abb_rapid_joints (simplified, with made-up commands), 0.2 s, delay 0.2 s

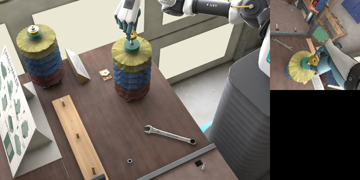R joints 54 60 112 88 -107 -1, 458 -376 363, 2 1 -100, 82 58 2, 20, tips 15 23 124, 16 71 125, 7 45 62, -10 43 56, -22 42 51. Torso joints 271. Base. Camera 942 383 1242, -32 -49 -81, -83 55 0
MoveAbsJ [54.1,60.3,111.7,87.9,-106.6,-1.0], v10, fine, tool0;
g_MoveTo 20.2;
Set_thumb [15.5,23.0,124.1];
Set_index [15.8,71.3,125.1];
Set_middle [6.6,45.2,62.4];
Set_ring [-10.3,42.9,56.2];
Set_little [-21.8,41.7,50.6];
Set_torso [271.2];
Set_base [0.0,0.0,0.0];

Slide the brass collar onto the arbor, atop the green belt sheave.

MoveAbsJ [51.9,62.3,112.5,89.0,-104.1,-1.2], v50, fine, tool0;
g_MoveTo 4.8;
Set_thumb [17.5,43.9,118.2];
Set_index [18.2,50.2,119.0];
Set_middle [6.6,44.4,62.9];
Set_ring [-10.6,42.4,55.9];
Set_little [-21.4,41.7,50.5];
Set_base [0.0,0.2,0.0];
